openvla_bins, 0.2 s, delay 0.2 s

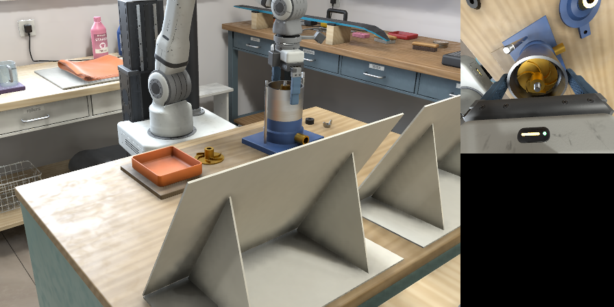R 144 -159 1338, 0 92 39, 31 38 -87, 110. Camera 532, 0 -92 -39

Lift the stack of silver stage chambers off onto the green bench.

128 133 130 128 128 128 255
